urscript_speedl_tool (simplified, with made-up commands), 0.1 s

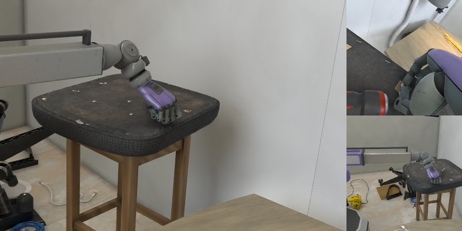R 15 585 1500, 9 98 17, 90 0 -45, 0, tips 18 38 103, 20 57 103, 7 34 79, -8 30 72, -17 31 64. Camera 783, 2 35 94, 100 -7 0

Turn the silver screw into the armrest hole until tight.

speedl(in_tool([0.003, 0.002, -0.014, 0.02, -0.02, -0.12]), a=5)
rq_move(255)
set_thumb([0.000, 0.000, 0.000])
set_index([-0.003, 0.016, 0.008])
set_middle([0.000, 0.000, 0.000])
set_ring([0.000, 0.000, 0.000])
set_little([0.000, 0.000, 0.000])
